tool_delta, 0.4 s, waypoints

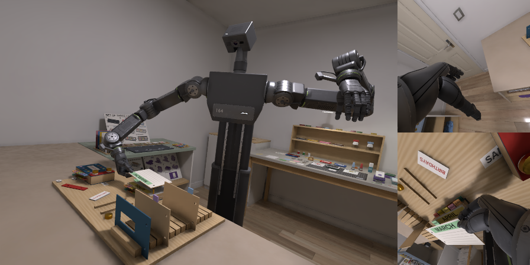R -271 314 891, 84 11 -53, -7 99 9, 0, tips 12 35 104, 20 43 105, 6 44 105, -8 34 48, -18 34 43. L 428 -19 610, 0 100 0, 29 0 96, 81, tips 13 10 103, 18 -89 104, 3 -90 105, -11 -90 102, -24 -88 86. Base. Camera 400, 1 12 99, 99 -10 0

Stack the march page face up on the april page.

R500512501500499500500t508539471i495479488m497480485r500500501l500500500 L500500500 B500500500
